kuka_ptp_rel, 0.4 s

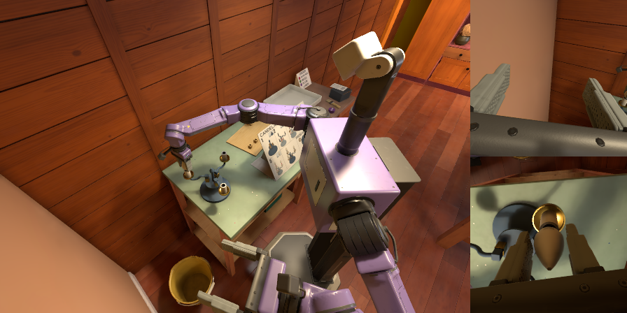R joints 90 22 87 50 58 107 -59, 657 -203 210, -1 0 -100, 79 -62 -1, 44. L joints 145 120 77 138 80 55 -17, 433 364 546, 94 -34 -7, -35 -93 -13, 94. Torso joints 835. Base. Camera 380 496 1001, 3 -69 -72, -100 -1 -4

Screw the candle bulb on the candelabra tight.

R: PTP_REL {A1 -0.86, A2 0.17, A3 1.93, A4 0.01, A5 -1.74, A6 0.76, A7 22.37}
R: GRIP(30.2)
